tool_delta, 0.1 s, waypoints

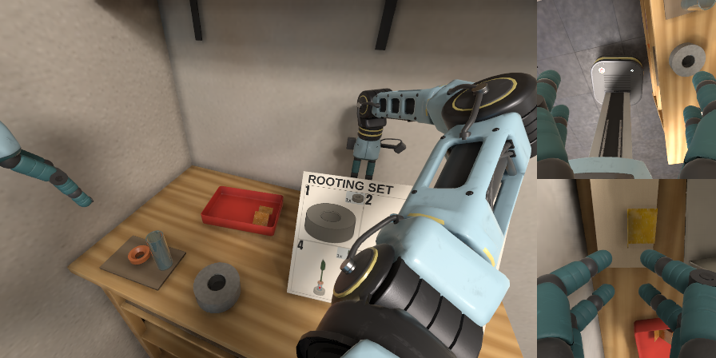R 273 417 592, 5 100 -2, -39 0 -92, 24, tips 19 -20 131, 19 20 131, -19 20 131, -19 -20 131. L -301 210 210, 0 100 0, 57 0 82, 112, tips 19 66 131, 19 -66 131, -19 -66 131, -19 66 131. Base. Head -55 35. Camera 581, 0 58 82, 100 0 0

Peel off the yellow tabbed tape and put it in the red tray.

R500500501501500501501i500500500m500500500r500500500 L500500500500500500500 B500500501 E503500
